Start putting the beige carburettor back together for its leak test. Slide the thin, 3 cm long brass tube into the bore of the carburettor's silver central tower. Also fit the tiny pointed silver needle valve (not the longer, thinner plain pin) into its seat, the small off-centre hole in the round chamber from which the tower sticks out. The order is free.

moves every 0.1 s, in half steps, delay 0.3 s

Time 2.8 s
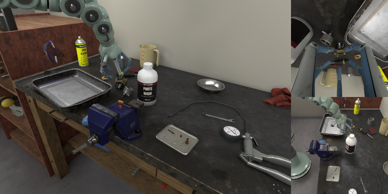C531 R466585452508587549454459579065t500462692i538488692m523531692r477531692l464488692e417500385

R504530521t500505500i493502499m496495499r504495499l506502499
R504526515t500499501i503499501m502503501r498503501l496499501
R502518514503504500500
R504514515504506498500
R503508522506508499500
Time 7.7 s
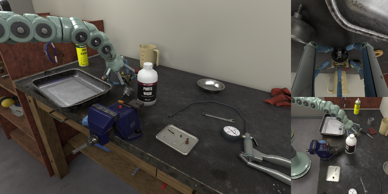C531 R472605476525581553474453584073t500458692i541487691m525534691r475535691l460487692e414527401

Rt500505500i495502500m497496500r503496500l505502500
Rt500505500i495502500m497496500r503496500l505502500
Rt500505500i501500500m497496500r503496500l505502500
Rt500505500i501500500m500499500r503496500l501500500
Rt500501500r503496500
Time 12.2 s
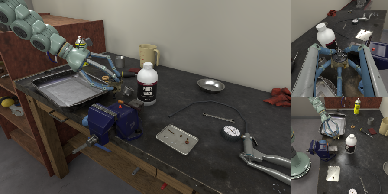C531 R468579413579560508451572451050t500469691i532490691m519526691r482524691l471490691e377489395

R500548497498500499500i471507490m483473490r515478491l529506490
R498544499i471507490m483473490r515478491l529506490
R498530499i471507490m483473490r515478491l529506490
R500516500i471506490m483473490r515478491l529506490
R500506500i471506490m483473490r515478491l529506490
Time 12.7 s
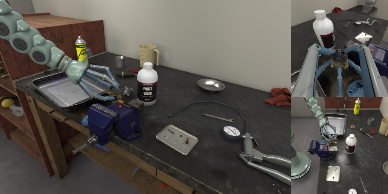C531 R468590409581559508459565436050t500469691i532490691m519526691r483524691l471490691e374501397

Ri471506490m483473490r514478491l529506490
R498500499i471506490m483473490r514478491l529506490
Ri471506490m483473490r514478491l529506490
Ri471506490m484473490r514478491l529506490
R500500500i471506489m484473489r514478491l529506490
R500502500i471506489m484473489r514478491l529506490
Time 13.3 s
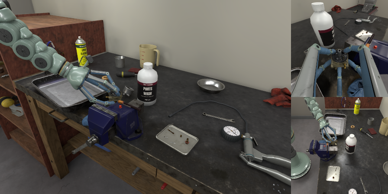C531 R468595409581558508459566437050t500469691i532490691m519526691r482524691l471491691e375505398

R500506500500500497500i471506490m484473490r514478491l529505490
R498510499501500496500i471506490m484473490r514478491l529505490
R497510500501500496500i471506490m484473490r514478491l529505490
R500508500501500496500i471506489m484473489r514478491l529505490
R500506500i471506489m484473489r514478491l529505490
R500504500i471506489m484473489r514478491l529505490
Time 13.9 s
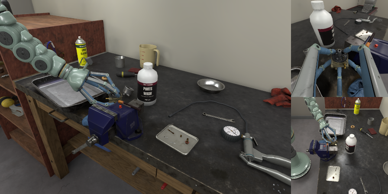C531 R467596409582557508460566437050t500469691i532490691m519526691r482524691l471491691e375507398

R500504500i471506490m484473490r514478492l529505491
Ri471506490m484473490r514478492l529505491
Ri471506490m484473490r514478492l528505491
Ri471506490m484473490r514478492l528505490
Ri471506490m484473490r514478492l528505490
Ri471506490m484473490r514478492l528505490
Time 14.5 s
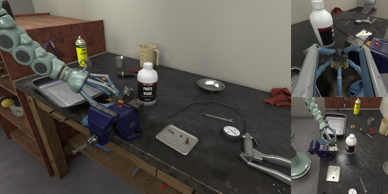C531 R467597409583555509461567437050t500469691i532490691m519526691r483524691l471491691e374509399

Ri471506490m484473490r514478492l528505490
Ri470506490m484473490r514478492l529505490
Ri470506490m484473490r514478492l529505490
R500500500i470506490m484473490r514478492l529505490
Ri470506489m485473490r514478491l529505490
Rt500517495i477504493m488480493r510483494l522504493
Rt500506498i492501498m496493498r504494498l508501498
Rt500499500i501500500m500501500r500501500l499500500
Rt500498500i501500500m501501500r499501500l499500500
Rt500497500i502499500m501502500r499501500l499500500
Rt500497500i502499500m501502500r499501500l499500500
Rt500493501i505498500m503504500r496505500l494498500
Rt500492501m503504500r496506500l493498500
Rt500493501i502499500
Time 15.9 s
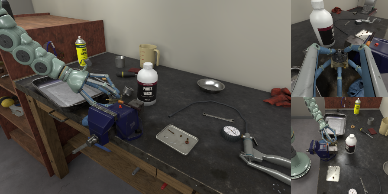C531 R467597409583556508461567437054t500467691i535489691m521528691r481526691l468490692e374509399

Rt500498500
Rt500501500
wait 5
Rt500494500i505498500m503505500r496505500l495498500
Rt500491500i508497500m505507500r494508500l492497500
hold
hold
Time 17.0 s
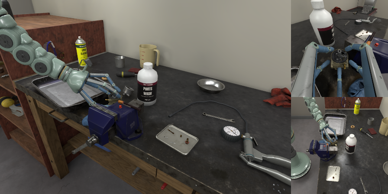C531 R467597409583556508461567437068t500460692i539487691m524533691r477532691l461487692e374509399

hold
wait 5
R497498500
R490492500
R478484499
R468476496
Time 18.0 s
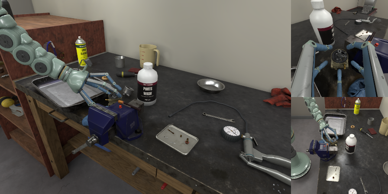C531 R467597409583556508461567437085t500451692i546485691m528539691r471540691l453485692e374509399

R461464495
R454450498500500500500
R458432496t500494500i505498500m503505500r497504500l495498500
R468414496500502500500t500489500i511497500m507509500r494509500l489497500
R485408496506508502500t500485500i515495500m509513500r491512500l485495500
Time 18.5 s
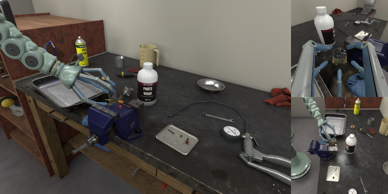C531 R459589408583556509462567437085t500451692i546485691m528539691r471540691l453485692e361504398

R506410492515516504500t500484500i516495500m510514500r490514500l484495500
R533422490526528502500t500484500i516495500m510514500r490514500l484495500
R557438488538538503500t500483500i516495500m510514500r490514500l484495500
R572452487545544507500t500481500i516495500m510514500r490513500l484495500
R581456486549548505500t500486500i516495500m510513500r490513500l484495500
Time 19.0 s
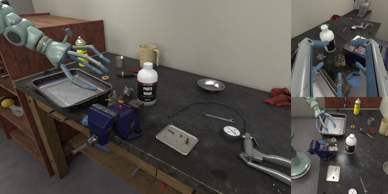C531 R458566406583556506454573449131t500428692i568478692m542558691r458558691l432478692e362481392

R581462483552548507500t500487500i516495500m510513500r490513500l484495500
R582464484554548508500t500493501i511496500m507509500r493509500l489496500
R583468483553546510500t500492500
R582474482553542510500t500496499l499500500
R583480483554540511500t500498499
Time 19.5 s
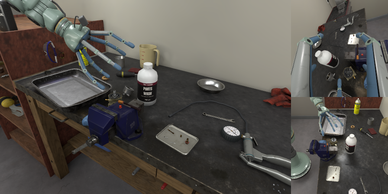C531 R477556402578562497438578508182t500403692i594469692m558580691r442580691l406469692e387469381

R587484481558540514500
R590490481559538515500
R593494480559536515500
R593502477558534514500
R594512476556532512500
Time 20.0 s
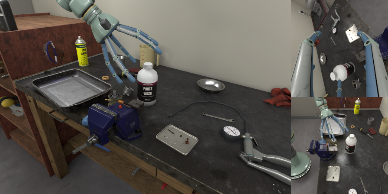C531 R497552397569572501442554560182t500399691i595469692m559581692r441581692l405469692e405469369

R594514476554530508500
R595522477555528507500
R593532480552526507500
R582546487543520503500
R563564500530512500500
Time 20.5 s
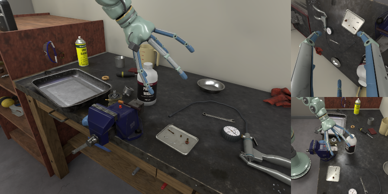C531 R520555391561576520461507592182t500399691i595469692m559581692r441581692l405469692e422481359

R541582509518506499500
R528590513508502499500
R517586518
R512572514
R508548509501500498500
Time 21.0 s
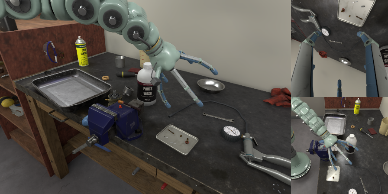C531 R538570389562571533475479594182t500399691i595469692m559581692r441581692l405469692e437502355

R504532508
R501516506
hold
hold
hold
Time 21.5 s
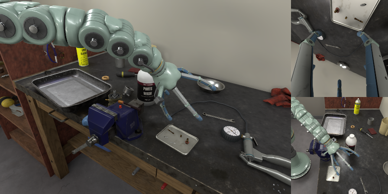C531 R540584391562571533474478594182t500399691i595469692m559581692r441581692l405469692e441517357

hold
R500506500
R503514500
R505526496
R504532495
R502532497
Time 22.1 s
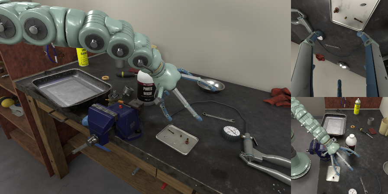C531 R540585391562571533474478594182t500399691i595469692m559581692r441581692l405469692e441518356

R501526498
R501518498
R499510502
R498504503
R495502504499500502500
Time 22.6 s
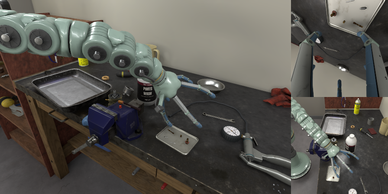C531 R541592390562571533474478594182t500399691i595469692m559581692r441581692l405469692e442524356

R491502506496500505500i501500499
R487504508497500508500
R482504507497500508500
R480504503496500509500
R480504500496500509500
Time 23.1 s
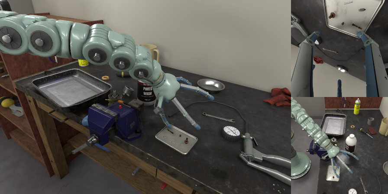C531 R540593391561572533475479594182t500399691i595469692m559581692r441581692l405469692e442523357

R480506497496500509500
R479506494496500509500
R478506493494500511500
R480506490494500511500
R481506488494500508500
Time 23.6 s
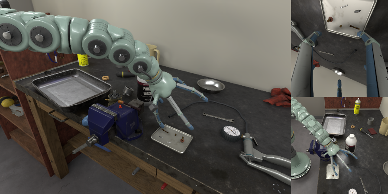C531 R534595391555578530476480595182t500399691i595469691m559581692r441581692l405469692e441521359

R486506492495500506500
R491504496498500506500
R497502498
hold
R500500500
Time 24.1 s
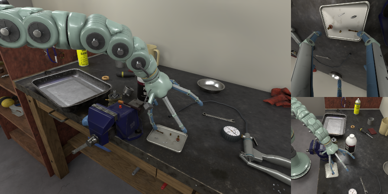C531 R529597389549583526478483596182t500399691i595469691m559581692r441581692l405469692e440519359

hold
hold
R500494500
R501488498500502500500
R502482497501508498500
R505482494504518501500
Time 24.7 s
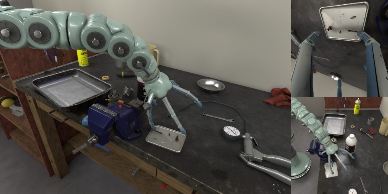C531 R528597389548584526478483596182t500399691i595469691m559581692r441581692l405469692e440520359

R508486486509536502500
R510494480513554500500
R505500476514564501500
R501502473516566502500
R497502468516568502500e480522533
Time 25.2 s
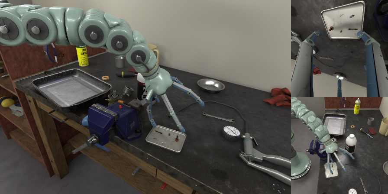C531 R530593386552583520497478598182t500399691i595469691m559581692r441581692l405469692e438518362

R491498468516568499500
R487502465516568502500e488510526
R489502464516570502500e500496523
R493498467517570501500e509496517
R491502466514566501500
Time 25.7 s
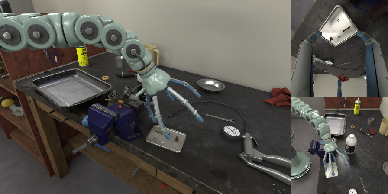C531 R529593376557582499552465578182t500399691i595469691m559581692r441581692l405469692e433524370

R491502468513558502500
R494512475512546501500e522498497
R495518484507528500500e516478495
R496518495504512501500e507486498
R500526497e504500498
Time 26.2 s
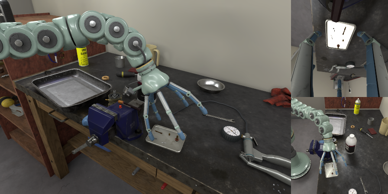C531 R527593368551584481583458536182t500399691i595469691m559581692r441581692l405469692e436528371

R499528502e502500497
R500516500500500500500
R503510500
Re504492498
R500502503
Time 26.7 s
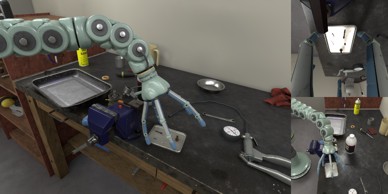C531 R526599365547585477587457523182t500399691i595469691m559581692r441581692l405469692e438526371

hold
hold
hold
hold
R498504499
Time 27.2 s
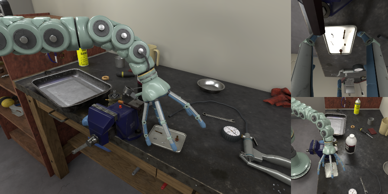C531 R526600365548585477587457523182t500400691i595469691m559581692r441581692l405469692e439525370

hold
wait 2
Rt500505500i495502501m497496500r503496500l505502500
hold
R501504498i495502500m497497500r503497500
Rt500502500i496501500m498497500r502497500l503501500
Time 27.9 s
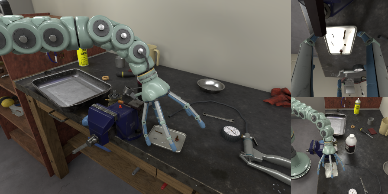C531 R526600365547585477588458523182t500402692i594469691m558580692r442579692l407470692e439525370

Rt500502500
Rt500500501i497501501m499498501r501498501
Rt500505502i491503503m495493502r505493502l507502502
Rt500510503i484505504m491488504r509488504l514505504
Rt500512502i484505503m491488503r509488503l515505503
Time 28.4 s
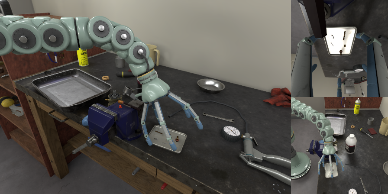C531 R526601365547585477588457523173t500406692i589471691m554574692r446574692l412472692e439525370

Rt500514502i484505502m493490501r507490501l512504501
Rt500512502i485504502l505502500
Rt500509501i489503502m501501499r499501499l498499499
Rt500505501i492502502m505507499r495507499l492497499
Rt500504501i494501501m507509498r493509498l490497498
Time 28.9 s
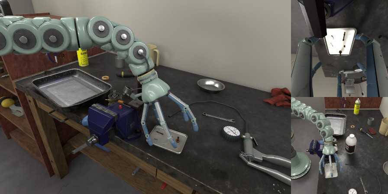C531 R526601365547585477588457523145t500408692i586472692m542558695r458558695l430477695e439525370

Rt500503501i496500501m506508499r494508499l491497499
Rt500502501i498499501m504506499r496506499l493498499
Ri498499501m503504499r497504499l495498499
Rt500501500i498499500m502503499r498503499
Ri498500500l497499499
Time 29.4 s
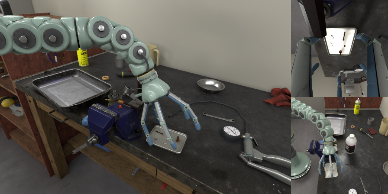C531 R526601365547585477587457523163t500407692i587472692m550569694r450569694l419474694e439525370

Ri498500500m501502499r499502499
R502498501t500501500i498500500
Ri498500500
R500500500m501501500l499500500
Ri498500501
Rt500501501i498500501r499501500
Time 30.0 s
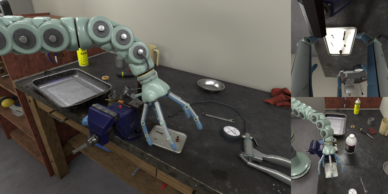C531 R526601365548585477587457523170t500406691i588471691m553573692r447573692l414472692e439525370

Rt500502501i496501501m499498500r501499500l501500500
R501500498502496501500t500505501i493501502m497496501r503496501l504501501
R502502497500488503500t500508502i489503503m494492502r506492502l509503502
R505502494502480507500i490502503m496494502r504494502
R505502494504474508500t500505502i492501502m499498501r501498501l503501501
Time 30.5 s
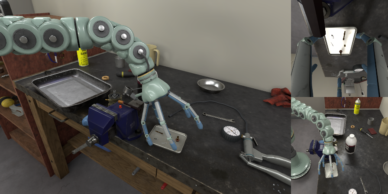C531 R526601365548585477587457523170t500406692i588471691m553573692r447572692l414472692e439524370

R504504491504468508500t500503501i495500501m502502500r498503500l497499500
R502502494504466508500t500502500i497500500m503504499r497504499l495498499
R500504493503466510500t500502500i498499500m503504499r497504499
R500502493502464507500t500501500i498499500m502503499r498503499l496499498
R499502494501464506500i498499500m502502499r498502499
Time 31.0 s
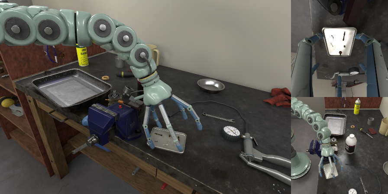C531 R527601365547588487584461539161t500407692i587472692m549568694r451567694l420474694e442518363

R496502495501466506500t500501500i498500500l497499499
R495504496501466508500m501501499r499501499
R494504495500464507500i498500501
R492502497501464506500i499500501m501501500r499501500
R490502497500466503500
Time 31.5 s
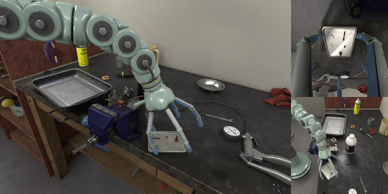C531 R527603364542591501570466563169t500406692i588471691m553572692r448572692l414472692e445513352

R488502496500466503500
R485502496499464504500t500503501i494501501m498497500r502497500l503501500
R485500496500464503500t500505501i492502502m496495501r504495501l506502501
R482500497500466503500t500506501i492502502
R480500497500468503500t500504501i495501501m499499501r501499501l501500501
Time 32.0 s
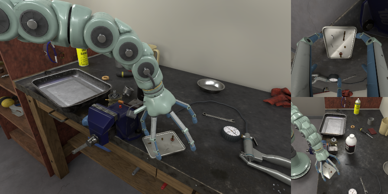C531 R523604364535592515546469584171t500406691i589471691m554574692r447573692l413472692e448512341

R480500500499470502500t500502501i497500501m501501500r499501500l498499500
R484500498499478502500i498499501m502502500r498502500l497499500
R488500499499486502500t500502500i499499500m502502499r498503499l497499499
Rt500501500i498500500m502502499
Ri498500500l498499499
